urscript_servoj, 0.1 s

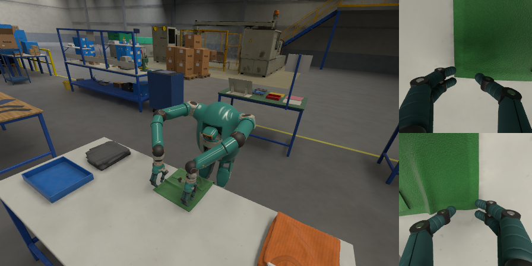R joints 102 37 -104 66 107 -64 49, 589 -127 54, 5 0 -100, 100 -7 5, 35, tips 0 -27 146, 12 25 147, -12 25 147. L joints 104 33 -108 58 113 -62 37, 607 122 53, 6 -1 -100, -100 6 -6, 34, tips 0 26 146, 12 -25 146, -12 -24 146. Torso joints 469. Base. Camera 1298 557 909, -78 -44 -45, -51 86 5
servoj([1.7887, 0.6531, -1.8175, 1.1436, 1.8606, -1.1114, 0.8570]) # right
rq_move(185) # right
set_thumb([0.000, -0.027, 0.146]) # right
set_index([0.012, 0.025, 0.147]) # right
set_middle([-0.012, 0.025, 0.147]) # right
servoj([1.8089, 0.5824, -1.8885, 1.0108, 1.9687, -1.0894, 0.6376]) # left
rq_move(187) # left
set_thumb([0.000, 0.026, 0.146]) # left
set_index([0.012, -0.025, 0.146]) # left
set_middle([-0.012, -0.024, 0.146]) # left
set_torso([0.469])
set_base([0.000, 0.000, 0.0000])

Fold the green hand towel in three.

servoj([1.7846, 0.6503, -1.8188, 1.1443, 1.8570, -1.1056, 0.8626]) # right
rq_move(184) # right
set_thumb([0.000, -0.026, 0.146]) # right
servoj([1.8056, 0.5803, -1.8925, 1.0119, 1.9658, -1.0819, 0.6398]) # left
rq_move(186) # left
set_thumb([0.000, 0.026, 0.145]) # left
set_middle([-0.012, -0.025, 0.146]) # left
